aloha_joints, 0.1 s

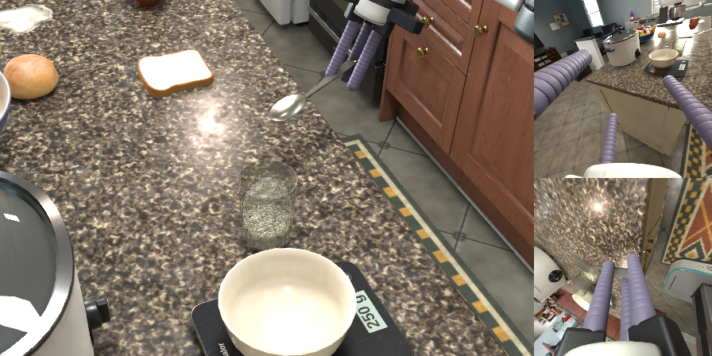R joints 110 24 -82 83 129 -111 -26, 430 -755 103, 44 11 -89, -60 -70 -38, 24. L joints 101 61 75 127 -2 11 88, 609 33 229, 57 -81 -12, -82 -57 0, 116. Torso joints 733. Camera 902 75 735, -29 -69 -66, -92 38 1
[1.765, 1.064, 1.303, 2.214, -0.029, 0.200, 1.528, 1.00, 1.912, 0.422, -1.429, 1.445, 2.255, -1.933, -0.458, 0.21, 0.733]

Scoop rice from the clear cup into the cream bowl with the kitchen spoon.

[1.767, 1.064, 1.301, 2.215, -0.029, 0.202, 1.527, 1.00, 1.928, 0.265, -1.506, 1.513, 2.159, -1.940, -0.351, 0.00, 0.733]
